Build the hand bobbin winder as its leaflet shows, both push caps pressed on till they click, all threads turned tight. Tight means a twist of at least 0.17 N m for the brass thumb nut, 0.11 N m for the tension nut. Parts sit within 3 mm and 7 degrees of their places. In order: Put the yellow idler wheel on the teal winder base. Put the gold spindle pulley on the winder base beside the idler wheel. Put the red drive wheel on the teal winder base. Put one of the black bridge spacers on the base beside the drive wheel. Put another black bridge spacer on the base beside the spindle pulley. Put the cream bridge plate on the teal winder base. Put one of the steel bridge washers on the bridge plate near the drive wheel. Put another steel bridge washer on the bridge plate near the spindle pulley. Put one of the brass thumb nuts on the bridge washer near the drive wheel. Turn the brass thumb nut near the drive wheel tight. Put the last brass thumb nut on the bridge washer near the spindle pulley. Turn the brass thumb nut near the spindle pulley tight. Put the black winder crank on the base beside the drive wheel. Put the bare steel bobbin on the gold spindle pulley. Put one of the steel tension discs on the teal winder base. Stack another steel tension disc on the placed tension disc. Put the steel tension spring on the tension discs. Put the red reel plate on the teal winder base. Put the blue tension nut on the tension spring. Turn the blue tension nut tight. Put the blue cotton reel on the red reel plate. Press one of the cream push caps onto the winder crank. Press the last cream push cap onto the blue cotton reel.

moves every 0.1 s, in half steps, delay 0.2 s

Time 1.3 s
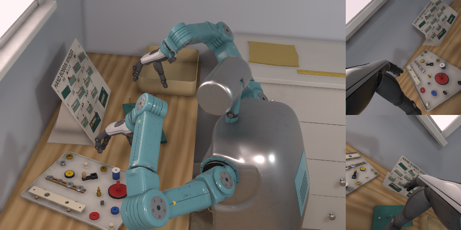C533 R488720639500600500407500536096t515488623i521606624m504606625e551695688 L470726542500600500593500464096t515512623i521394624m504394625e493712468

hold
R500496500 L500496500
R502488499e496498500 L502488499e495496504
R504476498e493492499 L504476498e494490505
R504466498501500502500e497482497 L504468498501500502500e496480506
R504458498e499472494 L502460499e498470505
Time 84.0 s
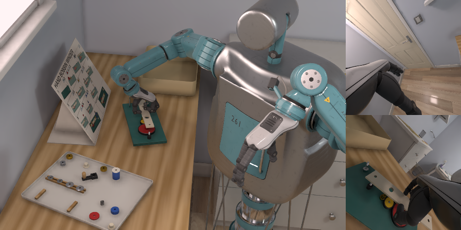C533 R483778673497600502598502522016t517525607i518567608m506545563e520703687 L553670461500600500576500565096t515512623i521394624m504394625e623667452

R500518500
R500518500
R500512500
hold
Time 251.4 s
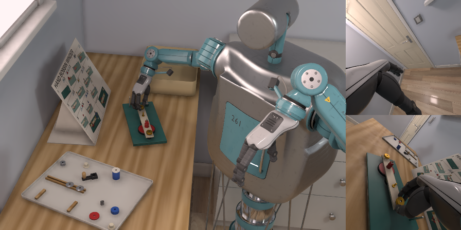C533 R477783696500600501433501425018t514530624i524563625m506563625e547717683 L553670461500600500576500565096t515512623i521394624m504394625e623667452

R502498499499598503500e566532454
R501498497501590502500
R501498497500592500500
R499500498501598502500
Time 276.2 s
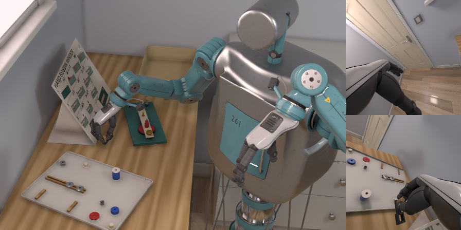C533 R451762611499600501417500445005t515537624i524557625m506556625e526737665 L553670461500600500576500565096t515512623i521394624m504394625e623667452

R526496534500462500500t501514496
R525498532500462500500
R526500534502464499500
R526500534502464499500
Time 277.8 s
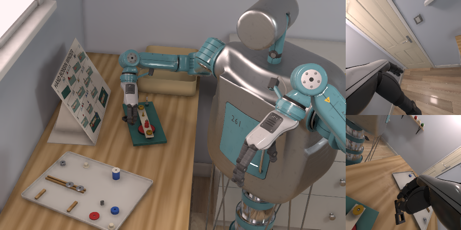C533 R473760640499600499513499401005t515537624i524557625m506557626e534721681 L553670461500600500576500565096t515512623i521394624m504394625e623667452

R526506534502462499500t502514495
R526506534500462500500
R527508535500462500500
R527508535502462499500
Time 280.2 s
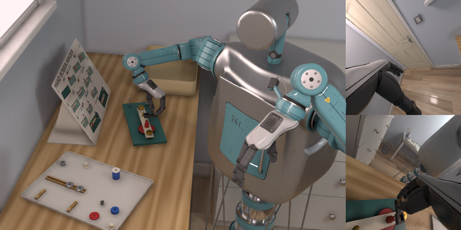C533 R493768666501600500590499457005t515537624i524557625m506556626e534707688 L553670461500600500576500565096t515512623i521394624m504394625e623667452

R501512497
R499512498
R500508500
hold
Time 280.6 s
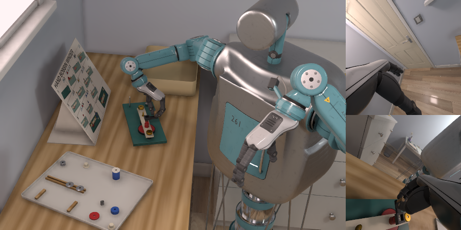C533 R493771667503600500591497460005t515537624i524557625m506556626e533708688 L553670461500600500576500565096t515512623i521394624m504394625e623667452

hold
hold
R500502500
R500504500501502502500
R499506498
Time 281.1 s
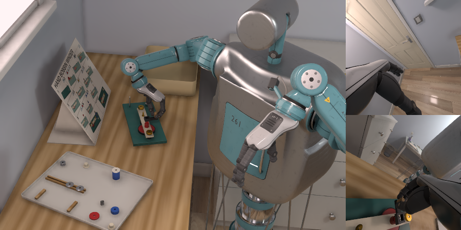C533 R493772667503600500591498460005t515537624i524557625m506556626e533708688 L553670461500600500576500565096t515512623i521394624m504394625e623667452

R499508498
R500506500
hold
hold
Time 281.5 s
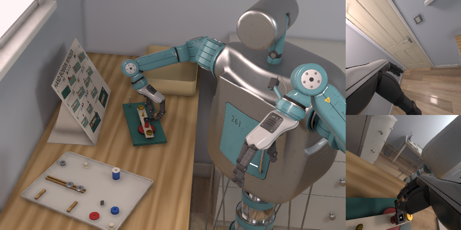C533 R493774666502600501591498459005t515537624i524557625m506556626e533709687 L553670461500600500576500565096t515512623i521394624m504394625e623667452

R500504500
R500508500
R500510500
R500508500
R500506500
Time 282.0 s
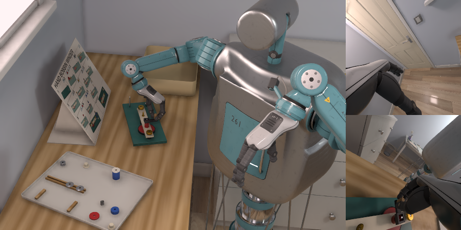C533 R493775666502600501591498459005t515537624i524557625m506556626e533709687 L553670461500600500576500565096t515512623i521394624m504394625e623667452

R500502500
hold
hold
Rt501507498i500497499m500496498
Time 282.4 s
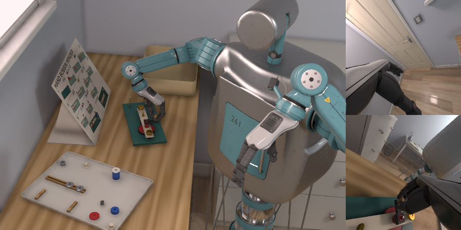C533 R493776666502600501591498459005t515537624i524557625m506556626e533709687 L553670461500600500576500565096t515512623i521394624m504394625e623667452

Rt500501500i500499500m500499500
Rt500499500i500501500m500501500
Rt500499500i499502500m500502500
Rt500498500i499502500m500502500
Rt500498500i500503500m500503500
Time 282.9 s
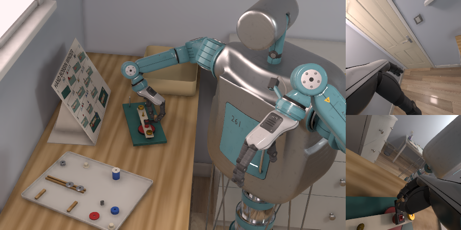C533 R493776666502600501591498459007t515535625i524558626m506557626e533709687 L553670461500600500576500565096t515512623i521394624m504394625e623667452

Rt500494499i500506499m500506499
Rt500496500i500505500
Rt500497500i500503500m500503500
hold
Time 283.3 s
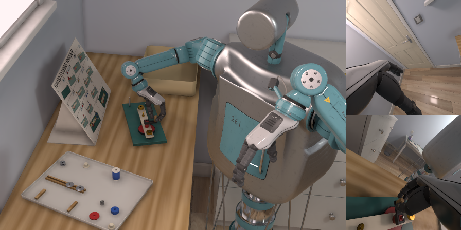C533 R493776666502600501591498459016t515532624i523562625m506562625e533709687 L553670461500600500576500565096t515512623i521394624m504394625e623667452

R500490500
R500474500
R495464496
R489468492
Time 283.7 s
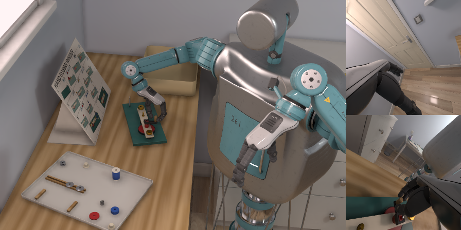C533 R493775666502600501591498459020t515530625i523564625m506564626e533709687 L553670461500600500576500565096t515512623i521394624m504394625e623667452

R486478492
R493490495
hold
R500500500
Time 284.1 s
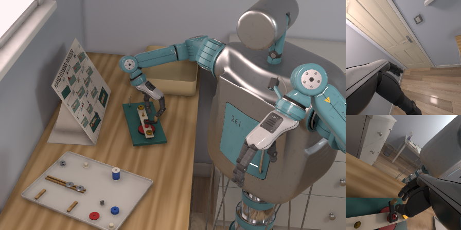C533 R491769665502600501591499459020t515530625i524564625m506564626e532708688 L553670461500600500576500565096t515512623i521394624m504394625e623667452

hold
hold
Rt500496501i500506502m500496497
Rt500483502i498519503m499485485
Rt500469501i496530501m499481468
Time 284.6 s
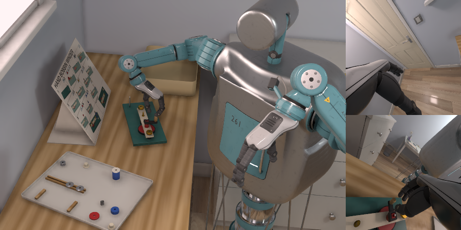C533 R491768665502600501591498459020t515530625i524564625m506564626e532708688 L553670461500600500576500565096t515512623i521394624m504394625e623667452

Rt500464498i493533497m500484458
Rt501473496i495524495m501493468
Ri495513496
Rm501499494
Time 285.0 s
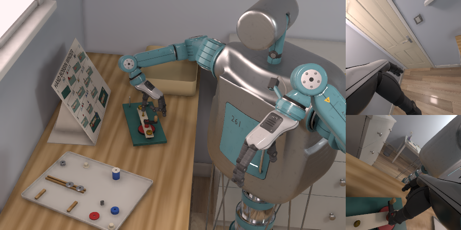C533 R491768665502600501591498459058t515497626i519598626m505543588e532708688 L553670461500600500576500565096t515512623i521394624m504394625e623667452

Rm500501495
hold
hold
hold
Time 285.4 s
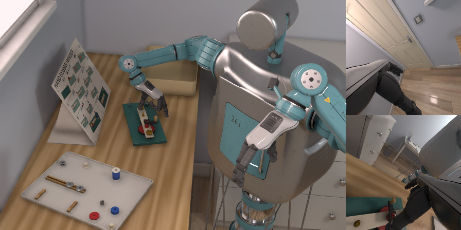C533 R491768665502600501591498459071t516488623i515606623m506544575e532708688 L553670461500600500576500565096t515512623i521394624m504394625e623667452

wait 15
R482496487500512500500t499502501i500497501
R464492477500524500500t499504502i500495502
R456490470498532501500
R456490470498534501500t500506501i500494501
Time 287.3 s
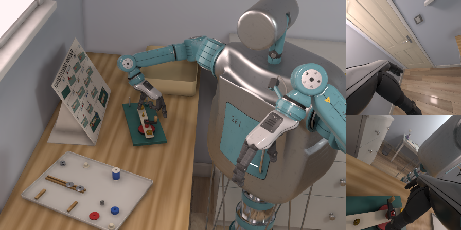C533 R489768663502600501589499454071t515489623i515605624m506544574e531708687 L553670461500600500576500565096t515512623i521394624m504394625e623667452

R456490470500534500500t500505501i500494501
R456490470500532500500t500502500i500499500
R454490471500532500500i500501500
R456490470498534501500t500504501i500496501m500500499
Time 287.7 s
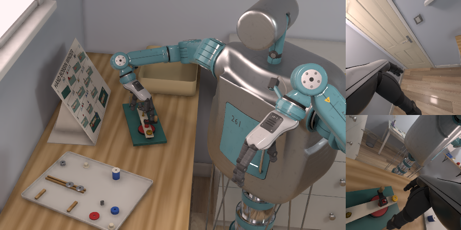C533 R479766657502600500575498434060t515495625i515597626m506544574e525710686 L553670461500600500576500565096t515512623i521394624m504394625e623667452

R456492470499534503500t500502500i500498500m500499500e478500494
R455492468501534502500t500504500i500496500m500499500
R454494471500534500500m500500501
R454494471498532501500t500505499i500495499
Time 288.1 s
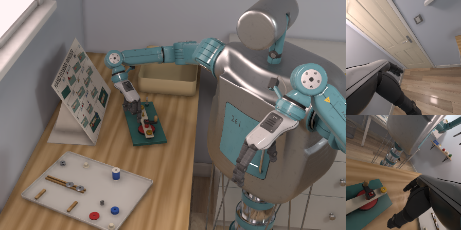C533 R470764651502600500557499418057t515498625i515595626m506543574e520711684 L553670461500600500576500565096t515512623i521394624m504394625e623667452

R456496470498532501500i500497500
R456498470501534502500t500506500i500495500
R456500470501534502500t500506500i500495500
R456500470501532502500t500506500i500493500m500500499
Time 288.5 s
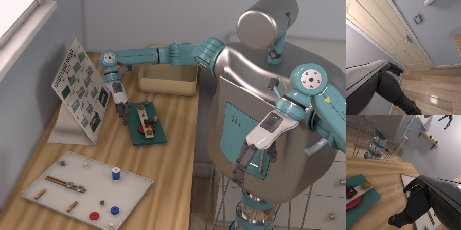C533 R460763644502600499535499406050t515503624i515591626m506543575e516712682 L553670461500600500576500565096t515512623i521394624m504394625e623667452

R454500471498532501500t500505500i500496500
R456500470498534501500t500505500i500496500
R455500468501534502500t500505500i500496500
R455500468501534502500i500496500
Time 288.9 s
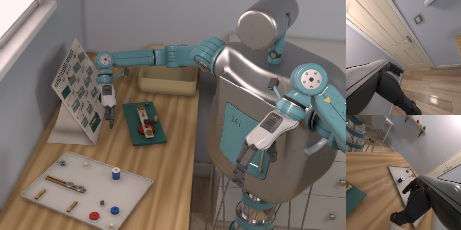C533 R449763637501600499508499400040t515510624i515584626m506544574e511714679 L553670461500600500576500565096t515512623i521394624m504394625e623667452

R456500470498532501500t500503500i500495500e483496494
R457502472498532501500t500504500i500495500
R457504472501534502500i500495500
R456508470501534502500t500504500i500494500
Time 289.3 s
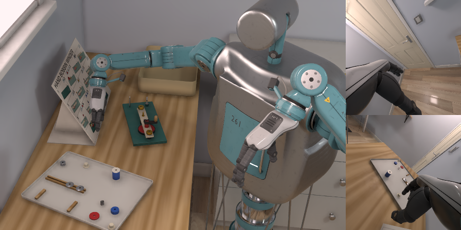C533 R440763631501600499484499401032t515514624i515579626m506544574e507713677 L553670461500600500576500565096t515512623i521394624m504394625e623667452

R452518467501534502500t500504500
R448526465498536501500t500504500i500496500
R446532466498538501500t500504500
R446538466501538502500t500504500i500498500
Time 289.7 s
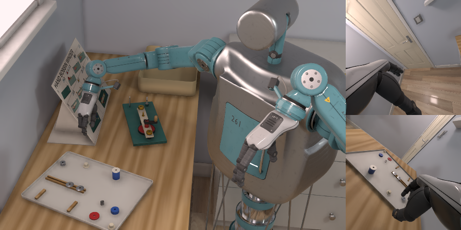C533 R431766625500600500463500407026t515518624i515573626m506543574e503713675 L553670461500600500576500565096t515512623i521394624m504394625e623667452

R448542465501538502500i500495499
R447544463501540502500t501506499i501491498m500500498
R448544465501540502500t500499500i500499500m500500501
R449544467501538502500t500503500i500497500m500501500
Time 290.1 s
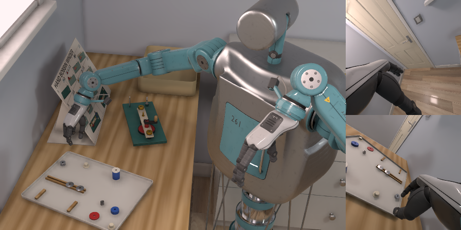C533 R420774618501600500439500421020t515522624i515570625m506543574e497715669 L553670461500600500576500565096t515512623i521394624m504394625e623667452

R458542471499530503500t500500501i499504501m500500501
R468540476499522503500t500503500i500498500
R484526488500512500500t500499500i500502500m500500501
R495510496t500499500i500501500
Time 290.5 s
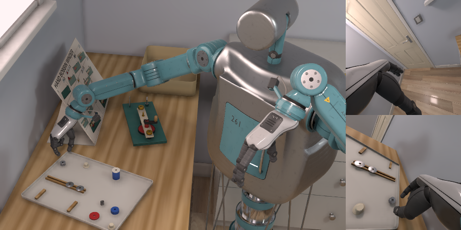C533 R410782611500600500421500438017t515524624i516568625m506544574e492722659 L553670461500600500576500565096t515512623i521394624m504394625e623667452

hold
hold
hold
hold
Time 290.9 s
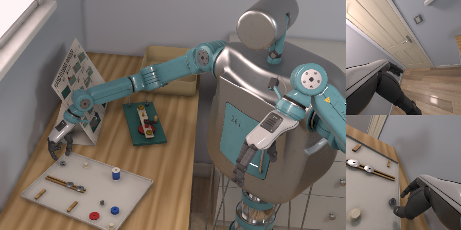C533 R409785610500600500419500441018t515524624i516569625m506544574e491724655 L553670461500600500576500565096t515512623i521394624m504394625e623667452

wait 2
R505512493
R508524486
R508530489
R503530494
R502520499
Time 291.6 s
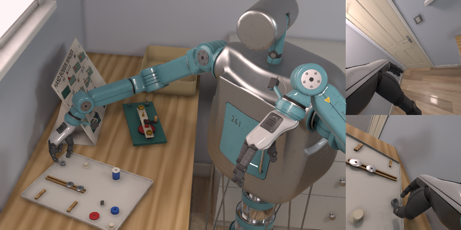C533 R410788608500600500419500441018t515524624i516569625m506544574e492726654 L553670461500600500576500565096t515512623i521394624m504394625e623667452

hold
hold
R500502500t499503500i499498500
Rt499505500i499496500
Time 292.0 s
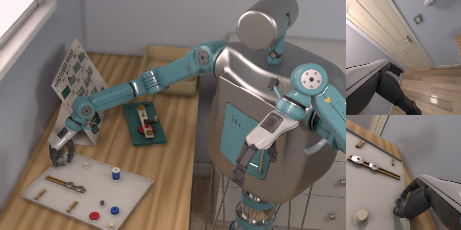C533 R410791608500600500419500441018t516524624i516569625m506544574e492727653 L553670461500600500576500565096t515512623i521394624m504394625e623667452

hold
Rt500506500i500495500
Rt500506500i501495500
Rt500507499i501495500
Rt500508499i501495500
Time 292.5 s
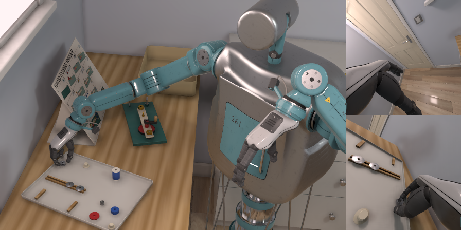C533 R410791608500600500419500441014t515526625i515565625m506544574e492727653 L553670461500600500576500565096t515512623i521394624m504394625e623667452

Rt500508499i500495500
Ri500495500
Rt500503499i500497499
Rt501508497i501492497m500500498
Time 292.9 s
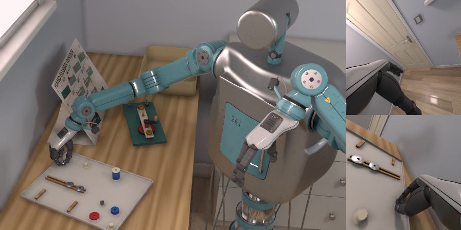C533 R410791608500600500419500441006t515531625i516560626m506544574e492727653 L553670461500600500576500565096t515512623i521394624m504394625e623667452

Rt501513496i502488495m500500497
Rt501513496i502487495
Rm500500497
Rm500500497
Rm500500497
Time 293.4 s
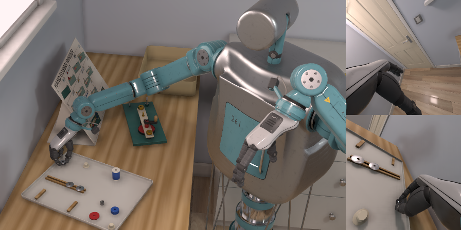C533 R410791608500600500419500441004t515532624i516558625m506544572e492727653 L553670461500600500576500565096t515512623i521394624m504394625e623667452

Rm500500497
hold
R500496500m500500497
R500486500
R507474508
R521466518500496500500m500500497
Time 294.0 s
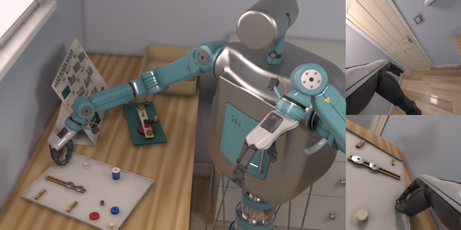C533 R410791608500600500419500441004t515532624i516558625m506544568e492727653 L553670461500600500576500565096t515512623i521394624m504394625e623667452

R542460529500490500500
R559454540500486500500
R570448548500484500500
R574444550500482500500
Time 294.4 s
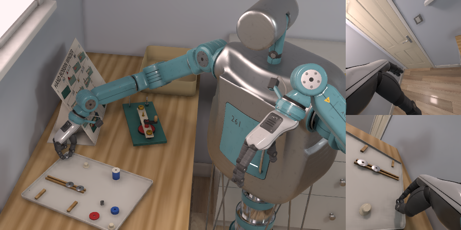C533 R415784611500600500421500439004t515532624i516558625m506544564e495723661 L553670461500600500576500565096t515512623i521394624m504394625e623667452

R577448551499480498500e566464564
R580456554499482498500
R582468560499482498500
R584482563502480499500
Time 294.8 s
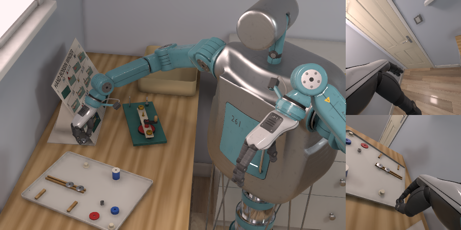C533 R432772623499600500431499428004t515532624i516558625m507544564e510712679 L553670461500600500576500565096t515512623i521394624m504394625e623667452

R584492568502478499500
R579498575501478497500
R569500583499480498500e577510507
R560502590500480500500e568516499
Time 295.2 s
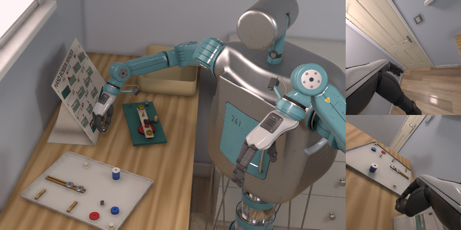C533 R449768636499600500442500419004t515532624i516558625m507544564e529712685 L553670461500600500576500565096t515512623i521394624m504394625e623667452

R555506595500478500500e555514497
R552510597501478497500e543520490
R549514596501480497500e530514492
R548516594500480500500
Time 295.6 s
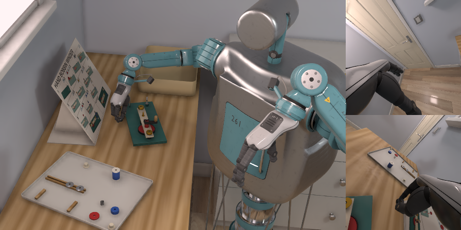C533 R462769655499600500455499411004t515532624i516558625m507544564e541716684 L553670461500600500576500565096t515512623i521394624m504394625e623667452

R550520593500480500500
R547520588502482499500
R539520574501484497500
R526522554502488499500
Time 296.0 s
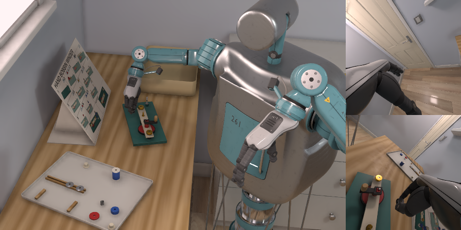C533 R472772674499600500468499405004t515532624i516558625m507544564e545715685 L553670461500600500576500565096t515512623i521394624m504394625e623667452

R515520531500494500500
hold
hold
R500500500502500499500
